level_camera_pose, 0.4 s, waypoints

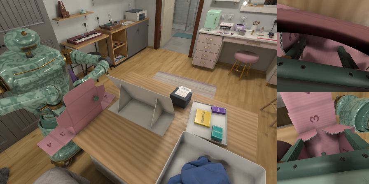R -451 633 552, -13 99 8, -84 -15 52, 109. L -348 712 693, 0 100 0, -53 0 -85, 84. Base. Camera 727, -1 62 78, 100 2 0
R387658388487599508416485552109 L413678423500600500447500415084 B500500500

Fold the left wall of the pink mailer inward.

R387661389489599507415487552109 L413681423500600501447501415084
